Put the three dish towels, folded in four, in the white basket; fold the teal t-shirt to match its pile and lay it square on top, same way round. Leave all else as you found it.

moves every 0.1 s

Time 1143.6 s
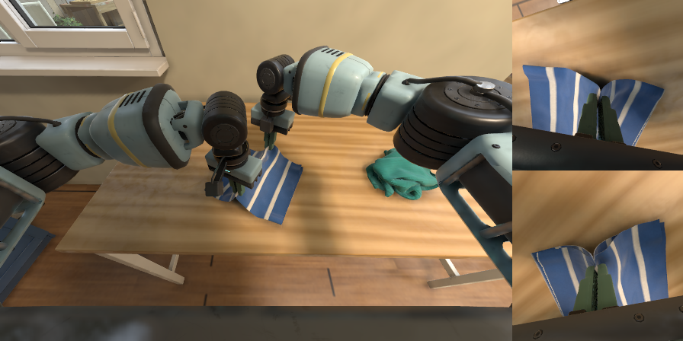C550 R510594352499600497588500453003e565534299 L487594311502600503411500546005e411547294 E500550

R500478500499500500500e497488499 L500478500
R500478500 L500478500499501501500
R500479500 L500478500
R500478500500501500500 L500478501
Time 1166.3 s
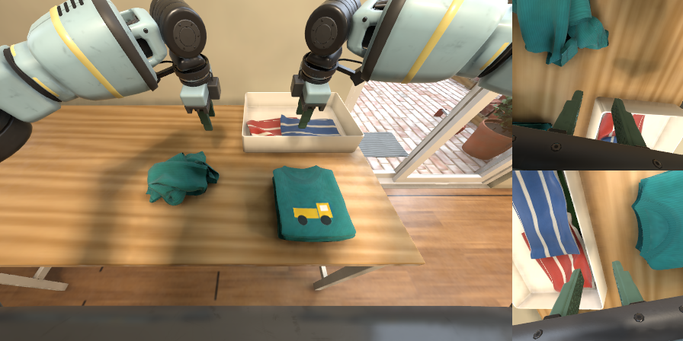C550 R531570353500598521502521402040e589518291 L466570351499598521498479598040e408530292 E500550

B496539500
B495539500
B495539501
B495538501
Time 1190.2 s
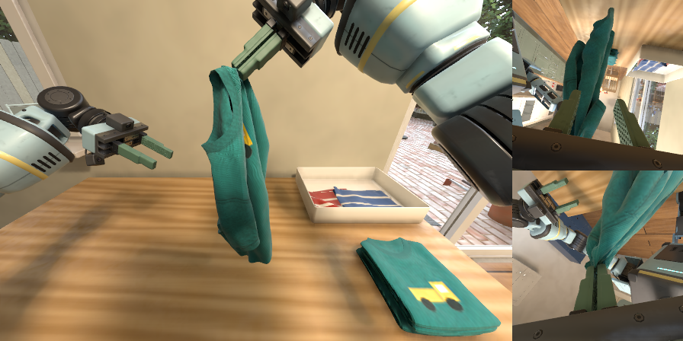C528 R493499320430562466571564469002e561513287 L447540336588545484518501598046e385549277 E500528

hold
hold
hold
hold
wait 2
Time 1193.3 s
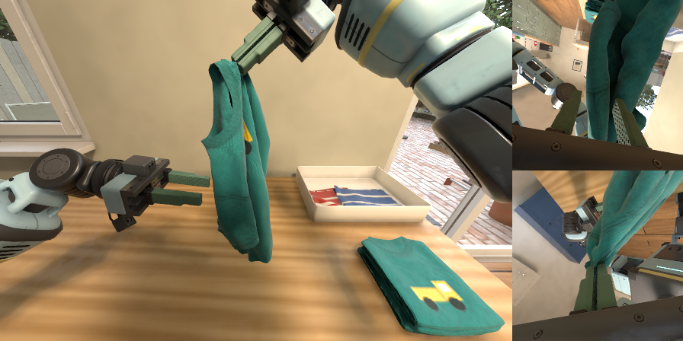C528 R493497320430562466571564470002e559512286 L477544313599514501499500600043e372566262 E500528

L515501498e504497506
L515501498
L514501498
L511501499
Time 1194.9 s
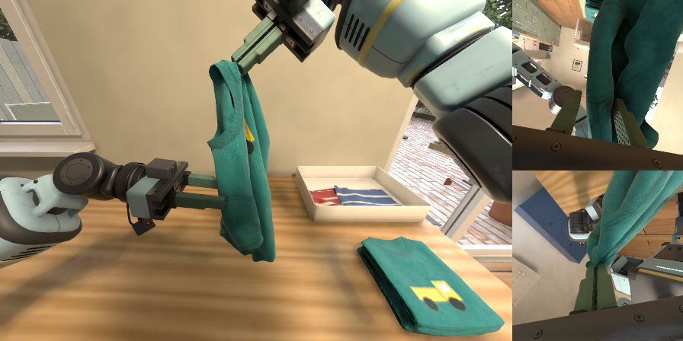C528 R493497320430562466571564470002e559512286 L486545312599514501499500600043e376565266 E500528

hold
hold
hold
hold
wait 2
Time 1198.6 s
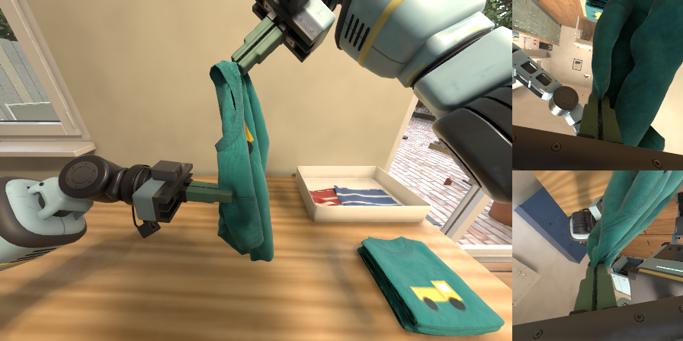C528 R493497320430562466571564470002e559512286 L488546311599513501499500600003e377566267 E500528

R501500501500502500500 L499500503501499502500
R503501503501505499500 L497499505502498504500
R505501505502508499500 L496499507504497507500
R506501506502510499500 L495500508505497508500
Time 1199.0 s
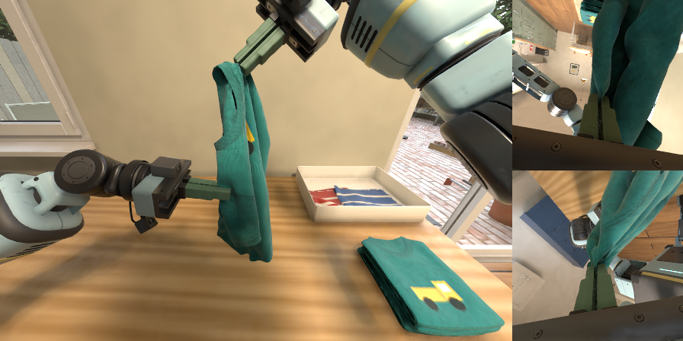C528 R494498321428564472569563466002e563513287 L487545313598519504496496600003e376563267 E500528

R507501506502511499500 L495499509505497509500
R507501507502511498500 L494499510505496509500
R507501507502510498500 L494499510505496509500
R507501507502510499500 L494498510505496509500e498483500
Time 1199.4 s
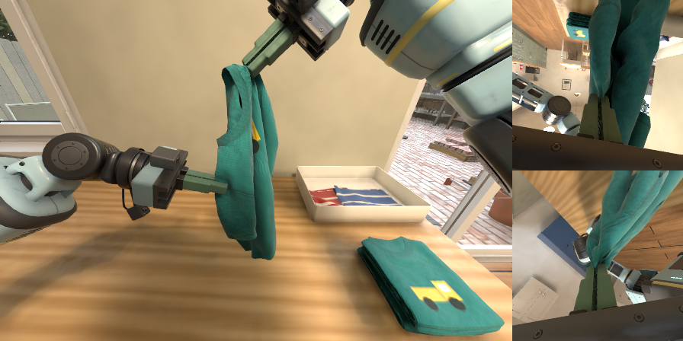C528 R497498324426566485565563457002e571515287 L485545317594531511492488599003e376557268 E500528

R507501507502511499500 L494498510506497509500e500482501
R508501506502511498500 L494498510506497509500
R507501506502511498500e515497496 L493498509505496509500
R507501507502511499500e516497495 L493496509505496509500
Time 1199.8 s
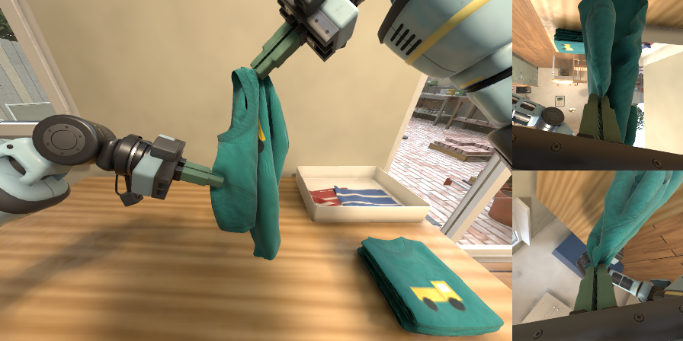C528 R500499327427568500558563449002e578515286 L482544322588543519489479597003e376550269 E500528

R507500506502511499500e513498496 L492493509506496508500
R507501507502511499500e511499497 L492491509506496508500
R507501507502511498500 L490490509505496509500
R507501507502511498500 L490488509505497509500
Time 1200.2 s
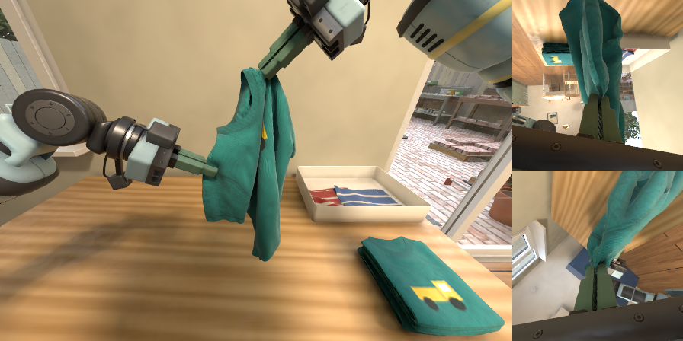C528 R503499330429569514551563441002e583514284 L478540325581552527487470594003e377543269 E500528

R507501506502511499500 L490487509506497509500
R507502507502511499500 L490487509506496509500
R507501507502511498500 L489487509505496509500
R507501506501511498500 L489487509505496509500
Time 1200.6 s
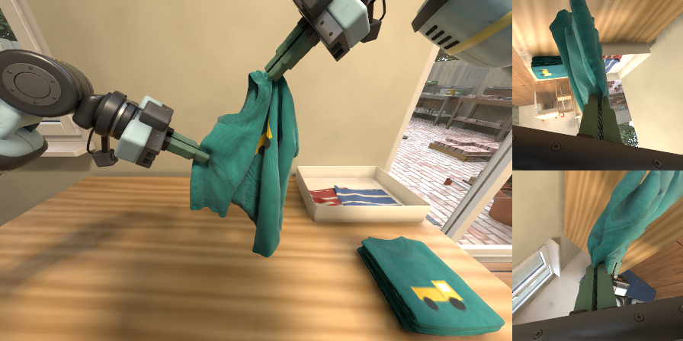C528 R506500333434570528542564436002e587513283 L473534329572560536487461591003e378537270 E500528

R506501506501511499500 L490486509506496509500
R507501507502511499500 L491486509506496509500
R508501507502511498500 L491486509505496508500
R507502506502511498500 L493485509505497508500e507483501
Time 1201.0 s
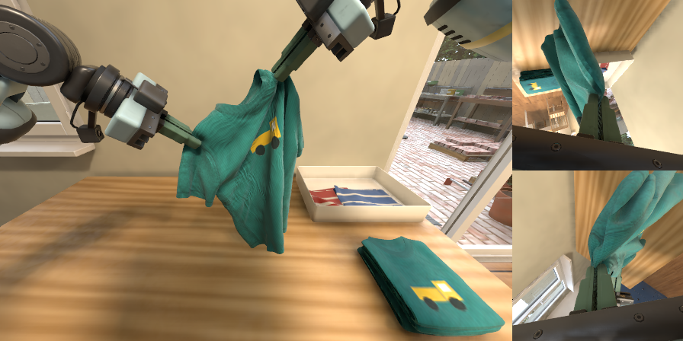C528 R509500336442571540532565431002e589512281 L469528333561565544488452587003e381531270 E500528

R506502507502511499500 L496483509506497509500e509480501
R507501507502511499500 L498482509506496509500
R508501507502511498500 L500481509506496509500
R507501506502511498500e502492495 L500481509506496509500
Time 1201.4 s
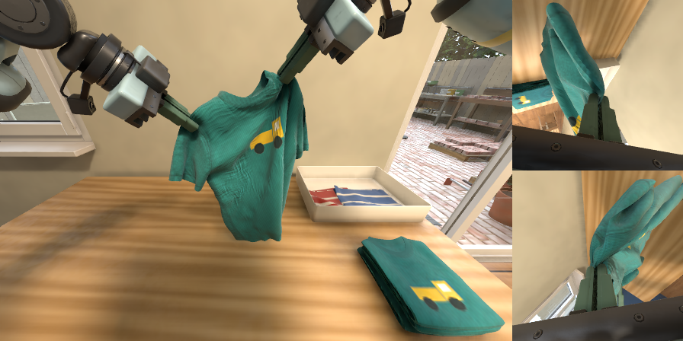C528 R512501339451571551522567429002e591510280 L468521337550569553491444582003e386523272 E500528

R506501507502511498500e502494495 L500481509506496509500
R507501506502511499500e501494496 L500481509505496508500
R507502506502511499500 L501481509505497508500
R507501507502511498500 L501480509506497509500
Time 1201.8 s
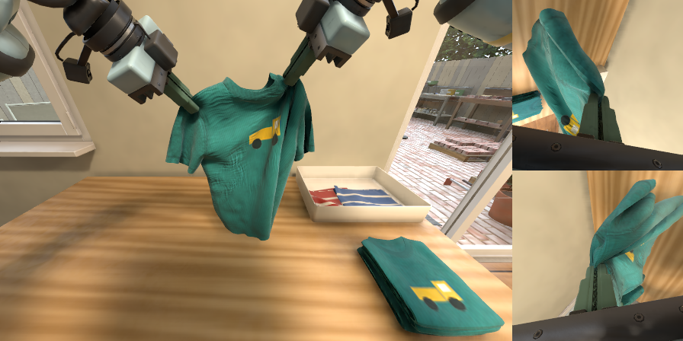C528 R515502342462570561511569428002e591507278 L468512341538570560494437577003e393515273 E500528

R506501506502510498500 L500481508506496509500
R506501505502510499500 L500482507506496508500
R505501505502509499500 L500485507505497507500
R504501504501507499500 L500488505503498505500
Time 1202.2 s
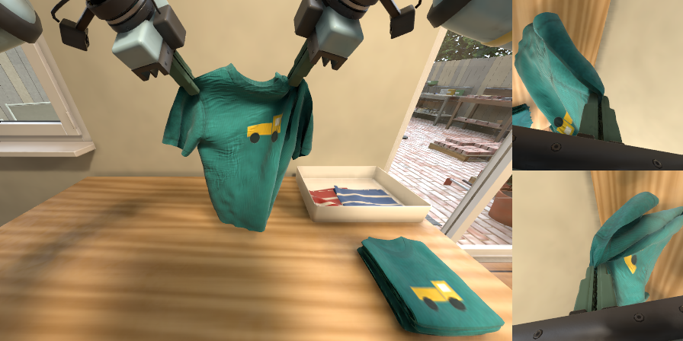C528 R518503345473569567502570429002e590506277 L468505344526569567499431572003e399509273 E500528

R503500502 L500493503
L500497501501500501500
hold
R500500500
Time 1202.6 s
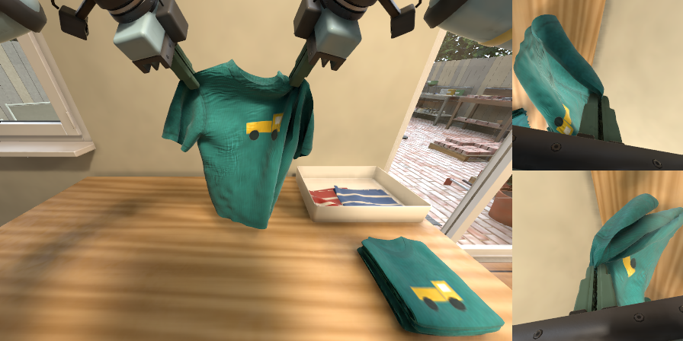C528 R518503345475569568501571429002e590505277 L468503345523569568500430571003e401507273 E500528

L500500500
hold
hold
hold
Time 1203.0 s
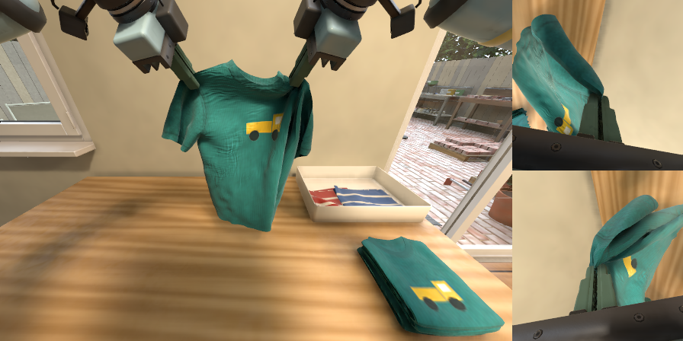C528 R518503345475569568501571429002e590505277 L468503345523569568500430571003e401507273 E500528

hold
hold
hold
hold
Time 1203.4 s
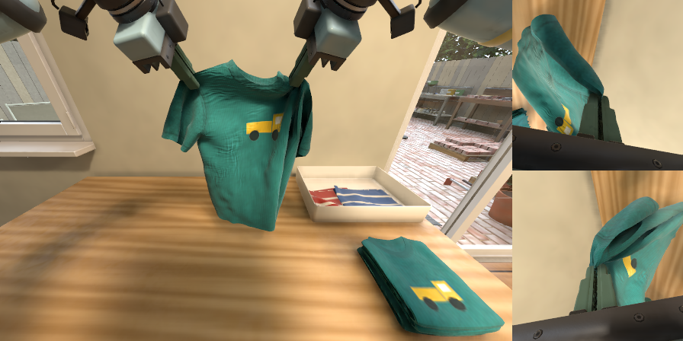C528 R518503345475569568501571429002e590505277 L468503345523569568500430571003e401507273 E500528

hold
hold
hold
hold
hold
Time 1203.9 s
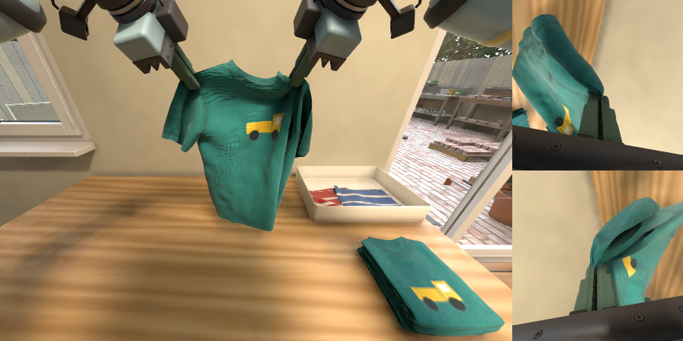C528 R518503345475569568501571429002e590505277 L468503345523569568500430571003e401507273 E500528

hold
hold
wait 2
R501505498499499502500 L503499498500502499500
R502511495497499504500 L506499496499505499500
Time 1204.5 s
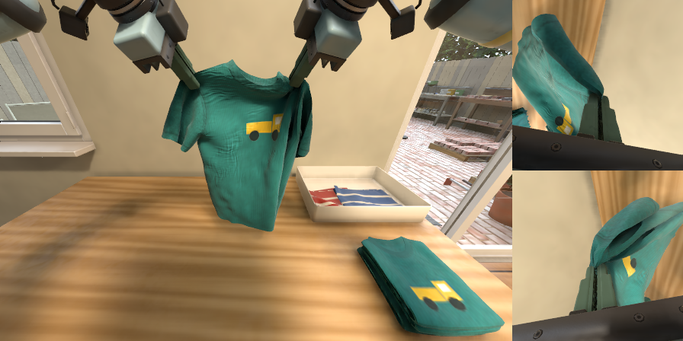C528 R518503345475569568501570429002e591506277 L468503345524569568500430571003e401508273 E500528

R504515494496498507500 L508498495498508499500
R504516493495496509500 L509498495498510498500
R504518492494496510500e520515499 L510498494498511498500
R504519491493496510500 L510498493498511498500
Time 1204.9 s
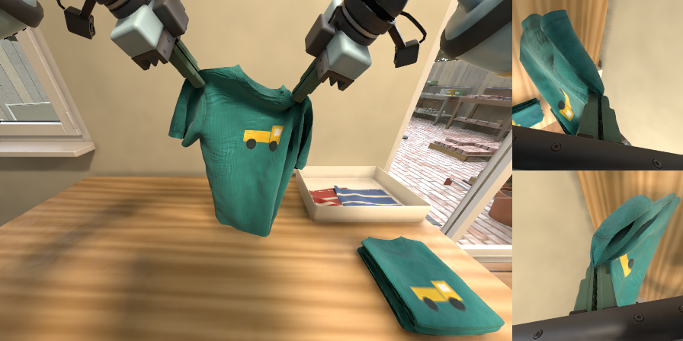C528 R520511342463570561495565424002e598512277 L472502342535570562509432573003e401509274 E500528

R504519491493496509500 L510497492498511498500
R504519491494496509500 L510497493498511498500e501501501
R504519491494496510500 L510498493498511498500
R504518491494496510500 L510498492498511498500
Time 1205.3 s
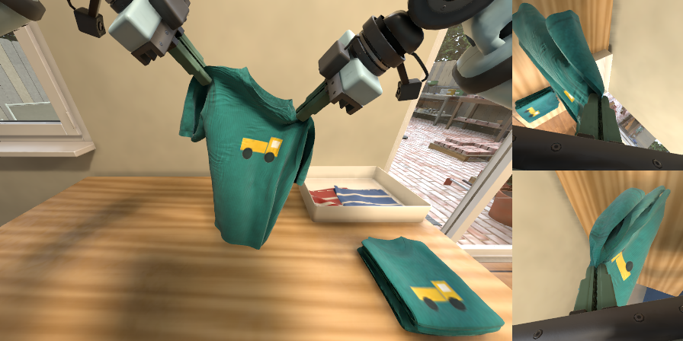C528 R522519337449569552492556418002e607521277 L477501339547571553518433572003e402510275 E500528

R502517491494496509500 L510498492498512498500
R500516491493496509500 L510498493498512498500
R499515491493496510500 L510497493498511498500
R499515491494496510500 L511498493498511498500
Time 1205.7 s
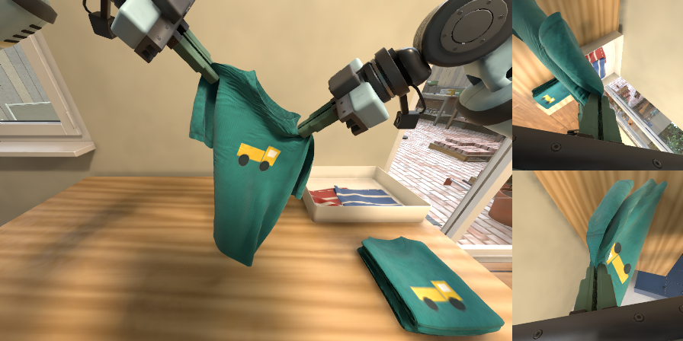C528 R522526333437565542489546412002e613530276 L481500336557570542529435570003e404512278 E500528

R498514491494496509500 L511497493498511498500
R497513491494496509500 L510498493498511498500
R496513491494496509500e509516496 L510498492498511498500
R497513491494496510500e509516495 L509498493498511498500
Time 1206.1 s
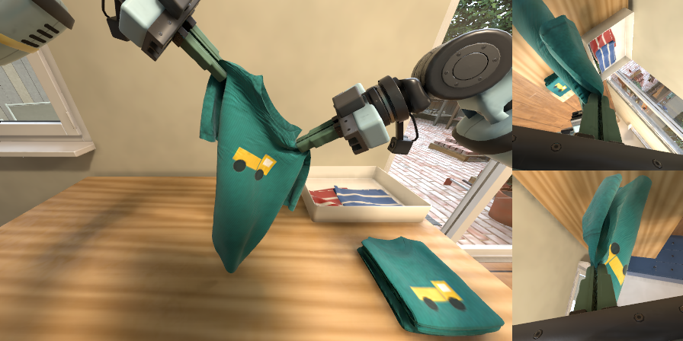C528 R521532329426558532489537408002e617538274 L486499333566569529538436566003e407513280 E500528

R497513491494496510500e509518495 L510497492498511498500
R498512491493496509500e507517496 L510497493498511498500
R497510491493496509500 L510496492498512498500
R496509491494496509500 L510497492498512499500
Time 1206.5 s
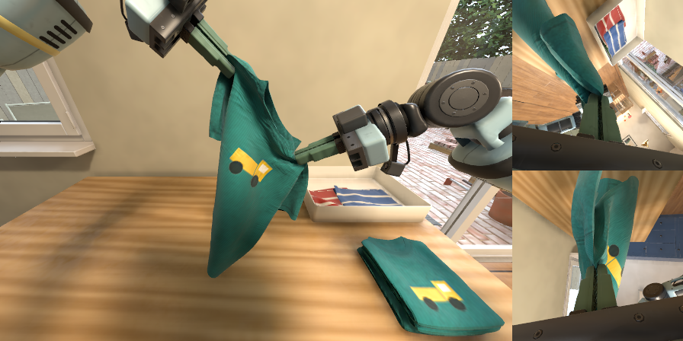C528 R519537325416549522490526404002e620545272 L490498330572568516547436561003e412514282 E500528

R495509491494496509500 L510498493498511498500
R496506491494496510500 L511497493498511498500
R496506490494496510500 L510497493497511498500
R495505490494496509500 L510497492497511498500
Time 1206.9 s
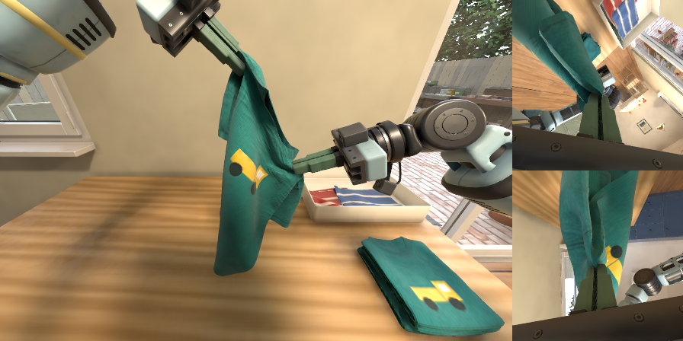C528 R517540321408538513492516402002e622553271 L495497327575566501555437554003e418514284 E500528

R495505491494496509500 L510498492498511498500
R495505491494496509500 L510498493498511498500
R496505492494496509500 L509497493498511498500
R496504492494496509500 L509497493498511498500
